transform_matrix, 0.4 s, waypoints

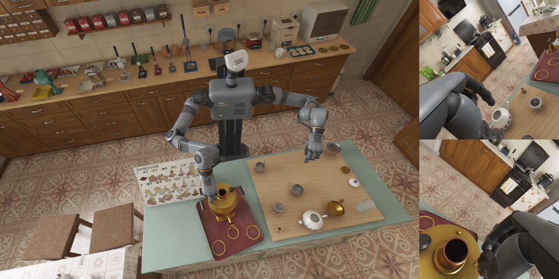R 679 -125 309, 1 0 -100, 99 12 1, 17, tips 16 29 123, 25 61 124, 6 63 124, -14 43 56. L 501 369 345, 18 -3 -98, -97 17 -18, 24, tips 16 -19 124, 26 -74 125, 6 -44 75, -13 -40 67. Base. Camera 1034 -64 1238, -60 -7 -80, -1 100 -8
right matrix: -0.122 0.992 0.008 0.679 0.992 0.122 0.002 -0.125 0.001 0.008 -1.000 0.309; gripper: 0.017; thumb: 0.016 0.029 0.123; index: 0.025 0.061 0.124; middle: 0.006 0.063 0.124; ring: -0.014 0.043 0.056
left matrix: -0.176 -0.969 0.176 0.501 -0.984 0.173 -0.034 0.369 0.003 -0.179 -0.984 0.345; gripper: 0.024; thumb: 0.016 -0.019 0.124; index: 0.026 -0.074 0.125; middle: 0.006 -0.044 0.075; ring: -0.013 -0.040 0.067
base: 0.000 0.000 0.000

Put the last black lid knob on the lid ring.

right matrix: -0.123 0.992 0.012 0.683 0.992 0.123 -0.013 -0.125 -0.014 0.010 -1.000 0.287; gripper: 0.003; thumb: 0.019 0.043 0.119; index: 0.024 0.054 0.122; middle: 0.006 0.057 0.121; ring: -0.013 0.043 0.056
left matrix: -0.176 -0.969 0.176 0.500 -0.984 0.173 -0.034 0.369 0.003 -0.179 -0.984 0.346; thumb: 0.016 -0.018 0.124; index: 0.026 -0.075 0.125; ring: -0.013 -0.040 0.068
base: 0.000 0.000 -0.001
